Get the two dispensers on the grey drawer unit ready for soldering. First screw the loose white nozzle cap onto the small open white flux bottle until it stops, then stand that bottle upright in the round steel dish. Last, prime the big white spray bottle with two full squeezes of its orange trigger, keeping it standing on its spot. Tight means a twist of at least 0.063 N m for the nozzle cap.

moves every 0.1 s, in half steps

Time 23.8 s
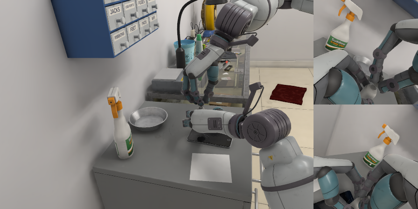C528 R526588419500600500404500472004t522545653i533565653m509573655e627525514 L526603417498543590600498503024t521464653i530419654m506420654e595656292

R503504499
hold
R500502500t497512496i500499500
R500504500
R500504500
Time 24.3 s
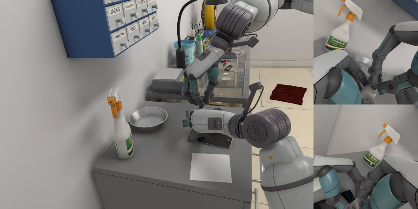C528 R526589419500600500404500472004t522545653i533565653m509574655e627525514 L526603417498543590600498503024t521464653i530419654m506420654e595656292

R500504500500504500500
R500504500500528500500
R499504497500556500500m499489495
R497502496500570500500t500507498i500498499m500492496
R497502496502572501500
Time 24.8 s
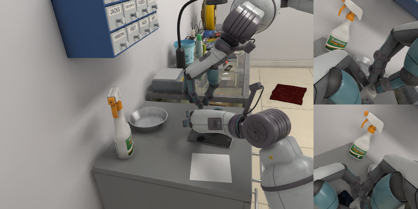C528 R526590419500600499401501512001t520547652i533564653m509573655e621522511 L526603417498543590600498503024t521464653i530420654m506420654e595656292

R499504497503572499500t500504499i500499500m500493497
R499504497503572499500t500502500i500502501m500495498
R498502499503572499500
R498502499503572499500
R498504499503572499500
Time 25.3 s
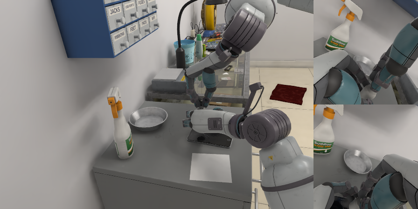C528 R526590419500600499428501570002t520546653i533565653m509573655e603516501 L526603417498543590600499503024t520464653i530420654m506420654e595656292

R498504499503568499500
R498504499503542499500t501504499
R501504498501516498500 Lt505482495m501506498
hold
hold
